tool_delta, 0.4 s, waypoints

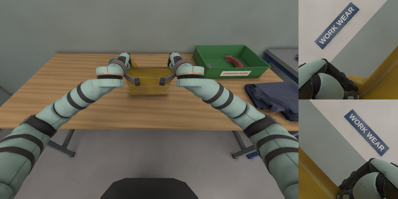R 97 303 451, -5 79 61, -5 -61 79, 0, tips 13 31 106, 19 41 105, 7 42 105. L -93 303 451, 4 79 61, -5 61 -79, 0, tips 14 -31 105, 18 -42 105, 5 -41 105. Base. Head 0 42. Camera 544, 0 77 63, 100 0 0

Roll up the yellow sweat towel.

R502438506518499500500t503529486i497482490m497490494 L502563507481499499500t501474489i498517492m500507496 B500500500 E500500
